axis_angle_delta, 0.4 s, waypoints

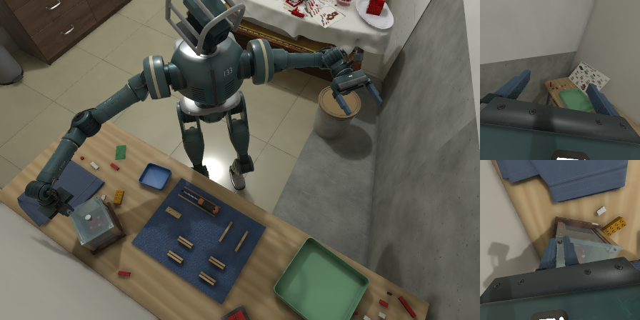R 412 -667 143, 0 0 -100, -69 72 -1, 15. L 441 451 523, 98 16 -13, 16 -99 1, 110. Base. Camera 965 -102 1308, -47 12 -88, 23 97 1

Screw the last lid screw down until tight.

right position: 0.1 0.0 0.0; rotation: 0.00 0.00 1.00 11.7; gripper: 1.5
left position: 0.0 0.0 -0.1
base: 0.0 0.0 0.0
